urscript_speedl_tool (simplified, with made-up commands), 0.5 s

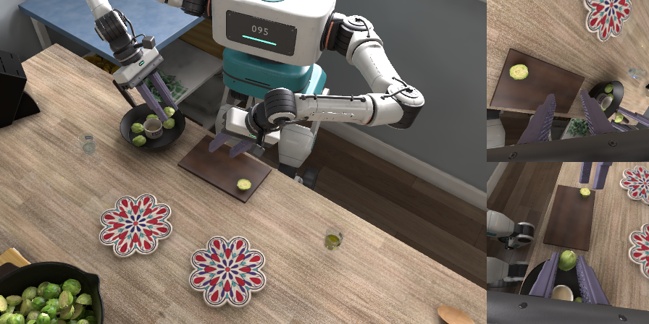R -182 845 864, 47 85 -24, -51 4 -86, 33. L -28 849 736, -47 84 27, -88 -47 -7, 47. Base. Camera 978, 2 77 63, 100 -3 0

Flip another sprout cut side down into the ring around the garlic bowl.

right: speedl(in_tool([-0.078, -0.029, 0.077, 0.04, -0.96, -0.44]), a=5)
right: rq_move(190)
left: speedl(in_tool([0.078, -0.136, 0.039, 0.86, 0.48, 0.00]), a=5)
left: rq_move(161)
set_base([0.000, 0.000, 0.000])
